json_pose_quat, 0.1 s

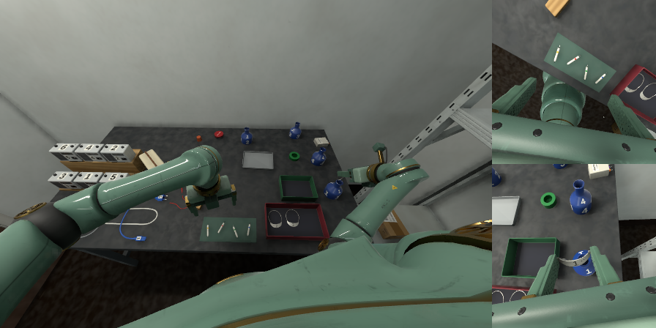R 355 -521 183, 62 -6 -78, -10 -99 0, 49. L 348 4 220, 0 0 -100, 0 -100 0, 110. Base. Camera 102 -23 706, 61 -19 -77, -29 -96 0
{"right": {"position": [0.355, -0.521, 0.183], "rotation": [0.015, 0.943, -0.049, 0.330], "gripper": 0.049}, "left": {"position": [0.348, 0.004, 0.220], "rotation": [0.000, -1.000, 0.000, 0.000], "gripper": 0.110}, "base": [0.000, 0.000, 0.000]}

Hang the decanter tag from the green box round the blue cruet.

{"right": {"position": [0.347, -0.536, 0.181], "rotation": [0.014, 0.934, -0.040, 0.355], "gripper": 0.047}, "left": {"position": [0.348, 0.004, 0.219]}}
